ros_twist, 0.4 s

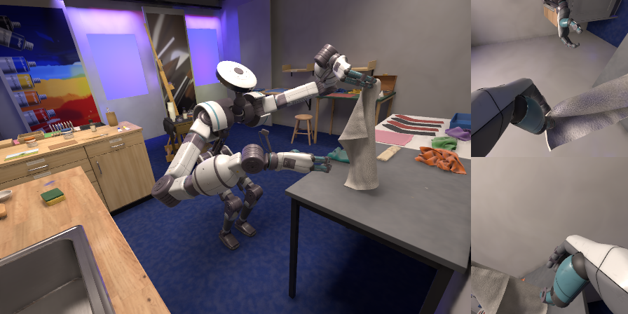R 798 -174 1045, 9 96 -26, 100 -9 1, 49, tips 21 23 153, 30 93 155, 6 93 154. L 825 131 1277, 87 28 -41, -31 95 0, 0, tips 22 -52 153, 26 -69 156, 5 -61 155. Base. Camera 1176 -866 1407, -72 57 -41, 65 76 -8

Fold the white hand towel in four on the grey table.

right_twist: {linear: {x: 0.000, y: 0.000, z: 0.000}, angular: {x: 0.00, y: 0.00, z: 0.00}}
right_gripper: {position: 0.049}
right_thumb: {thumb_x: 0.000, thumb_y: 0.000, thumb_z: 0.000}
right_index: {index_x: 0.000, index_y: 0.000, index_z: 0.000}
right_middle: {middle_x: 0.000, middle_y: 0.000, middle_z: 0.000}
left_twist: {linear: {x: 0.000, y: 0.000, z: 0.000}, angular: {x: 0.00, y: 0.00, z: 0.00}}
left_gripper: {position: 0.000}
left_thumb: {thumb_x: 0.000, thumb_y: 0.000, thumb_z: 0.000}
left_index: {index_x: 0.000, index_y: 0.000, index_z: 0.000}
left_middle: {middle_x: 0.000, middle_y: 0.000, middle_z: 0.000}
cmd_vel: {linear: {x: 0.000, y: 0.000}, angular: {z: 0.000}}
